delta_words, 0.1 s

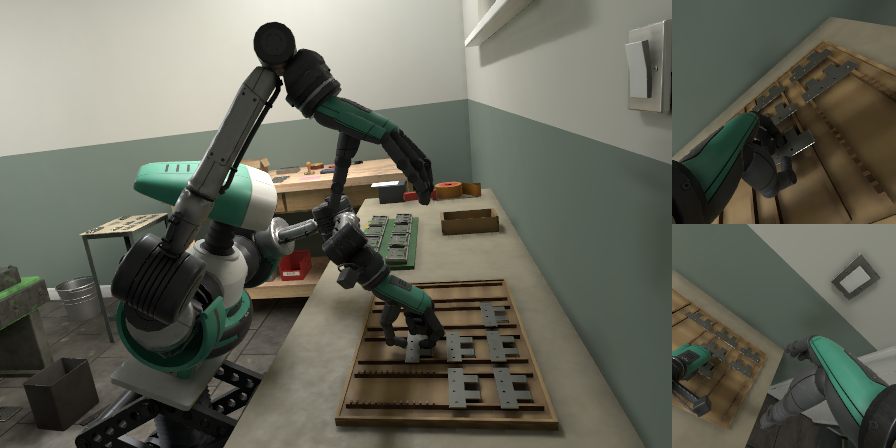R 39 130 627, -1 100 0, 99 1 -17, 96, tips 15 -12 123, 21 106 124, 4 106 125, -13 107 122, -28 104 102. L 82 440 774, -1 100 -1, -98 -1 19, 8, tips 18 -30 106, 18 -63 108, 6 -44 70, -9 -40 62, -21 -40 56. Base. Camera 1304, -3 25 97, 99 13 0

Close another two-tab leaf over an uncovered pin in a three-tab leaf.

R right 0 L up 17 away 2 close 8t500498499i500504499m500500497r500500497l500500499 B500500500
